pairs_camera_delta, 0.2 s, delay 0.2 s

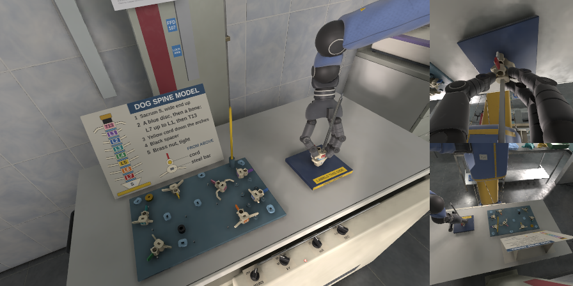R 364 27 724, 10 95 30, 99 -10 -3, 19, tips 0 -22 177, 15 21 178, -15 18 178. Base. Camera 616, -9 -74 -67

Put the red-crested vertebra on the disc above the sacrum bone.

position x=+0 y=+1 z=-1 rotation rx=+0.1 ry=+0.0 rz=+0.1 grip=+4 thumb thumb_x=+0 thumb_y=-3 thumb_z=+0 index index_x=+0 index_y=+2 index_z=+0 middle middle_x=+0 middle_y=+3 middle_z=+0 | base forward=+0 left=+0 turn_left=+0.0
